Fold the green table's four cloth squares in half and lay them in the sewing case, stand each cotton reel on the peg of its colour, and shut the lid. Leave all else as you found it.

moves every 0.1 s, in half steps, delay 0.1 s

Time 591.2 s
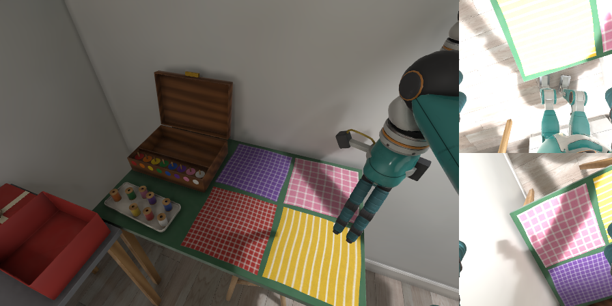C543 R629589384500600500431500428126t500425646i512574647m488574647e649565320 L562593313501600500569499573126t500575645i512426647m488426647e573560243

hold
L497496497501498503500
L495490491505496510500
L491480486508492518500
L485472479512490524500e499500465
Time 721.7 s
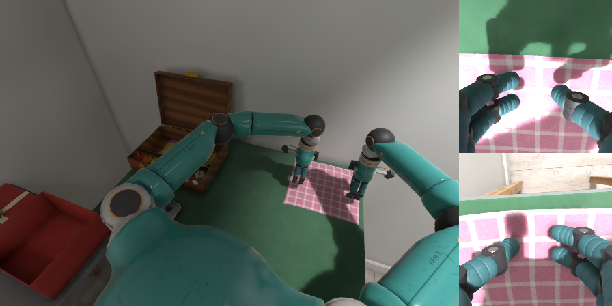C543 R612670380500600500462500407029t500476645i512522647m488523647e615607306 L566670399500600500538500593029t500523646i512478647m488478647e493604388

R500508500 L500506500
R500506500 L500506500
R500506500 L500506500
R500506500 L500506500
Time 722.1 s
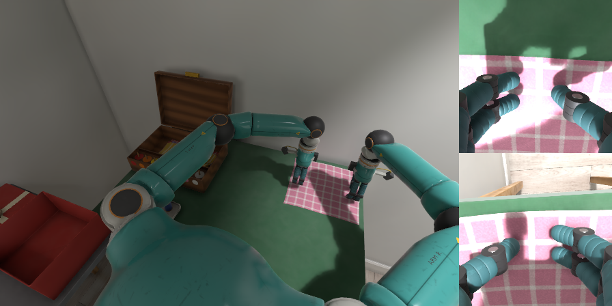C543 R612672380500600500462500407029t500476645i512522647m488523647e615608306 L566672399500600500538500593029t500523646i512478647m488478647e493605388

R500508500 L502506501
L502508501
R500508500 L500508500
L500508500
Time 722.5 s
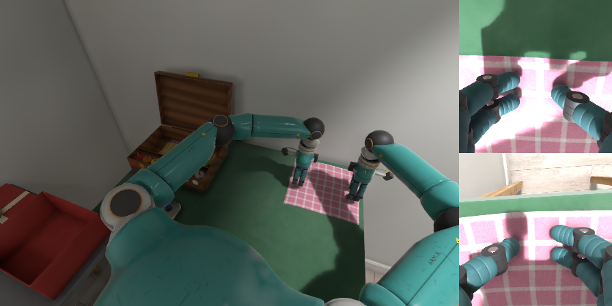C543 R612672380500600500462500407029t500476645i512522646m488523647e615608306 L566673399500600500538500593029t500523646i512477647m488478647e493605388

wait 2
Rt500505500i500496500m500495500 Lt500495500i500505500m500505500
hold
Ri500495500 Lt500495500
Rt500505500i500495500m500495500 Lt500495500i500505500m500505500
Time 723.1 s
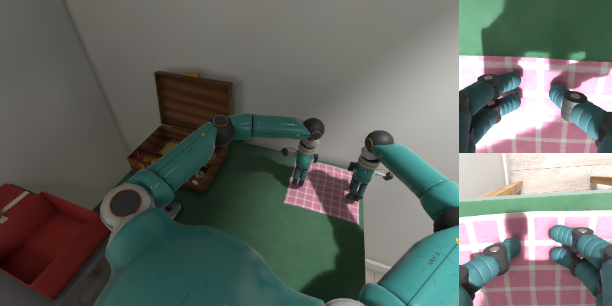C543 R612672380500600500462500407023t500479646i512520646m488520647e615608306 L566673399500600500538500592023t500520646i512480647m488480647e493605388

Rt500505500i500495500m500495500 Lt500495500i500505500m500505500
Rt500505500i500495500m500495500 Lt500495500i500505500m500505500
Rt500506500i500495500m500495500 Lt500495500i500505500m500505500
Rt500506500i500495500m500494500 Lt500495500i500505500m500505500
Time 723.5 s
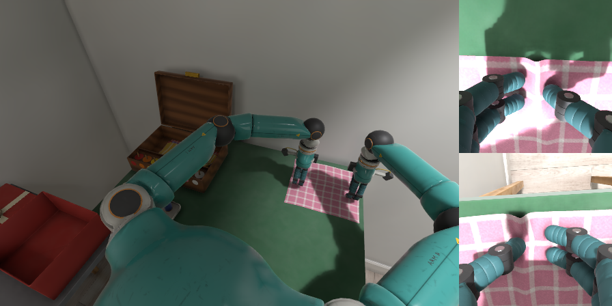C543 R612672380500600500462501407017t500482646i512516647m488517647e615608306 L566673399500600499538501592015t500515646i512483647m488483647e493606388

Rt500501500i500495500m500494500 Lt500495500i500506500m500505500
Rt500500499i500495500m500494499 Lt500495500i500506500m500506500
Ri500495500m500498499 Lt500495500i500506500m500506500
Ri500495500 Lt500495500i500506500m500506500
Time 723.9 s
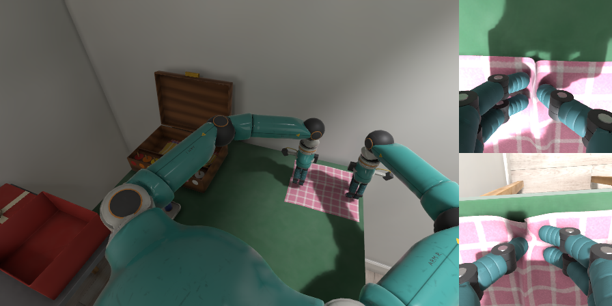C543 R611672380500600500462500407011t500484646i512510647m488514647e615608306 L566673398500600499538501592004t500508646i512488647m488487647e493605388

Ri500494500 Lt500494500i500506500m500506500
Rt500505498i500496498m500496498 L500508506i500507499m500506499
Rt500515494i500489495m500488496 L500508506t500493497i500506498m500506498
Rt500524488i500482490m500481492 Lt500483490i500515493m500515493
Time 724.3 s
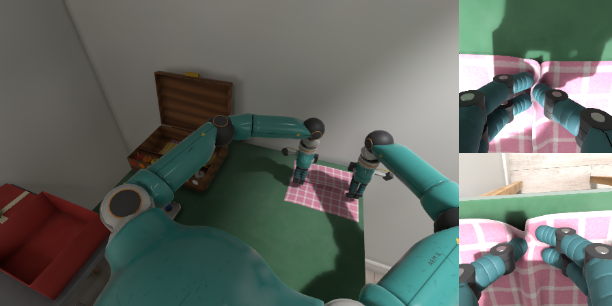C543 R611672380500600500462500407006t500486645i512507646m488512646e615608306 L566673399500600499538501592000t500506647i512490648m488490648e493605388

Rt500523488i500482491m500482492 Lt500474484i500522489m500523489
Ri500483491 L499506504t500471481i500524487m500524487
R502506501 Lt500472482i500523488m500523488
Rt500519489m500486493 L497506503
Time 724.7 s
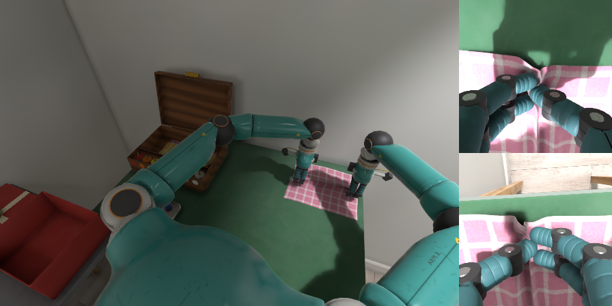C543 R611673380500600500462500407000t500493642i512503644m488505644e615608306 L566673399500600500538500592000t500503645i512493646m488492647e493605388

R503506499 Li500521489
L497508503m500522489
R503508499
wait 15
R503500499 L497502503
R503490499 L497492503
R503474499 L497478501
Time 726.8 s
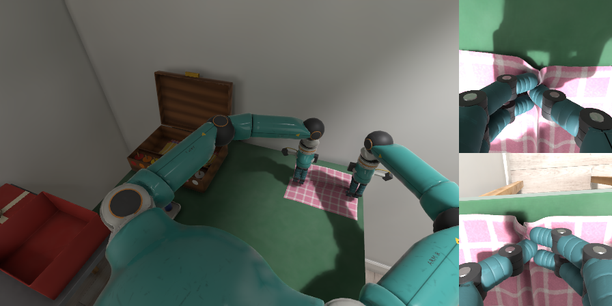C543 R611672380500600500463500407000t500493642i512503644m488505644e615608306 L566673399500600500538500592000t500503645i512494646m488492647e493605388

R503462499 L497464501502498501500
R503456499 L497460501
R504458500499502502500 L497462501
R504458500 L497462501
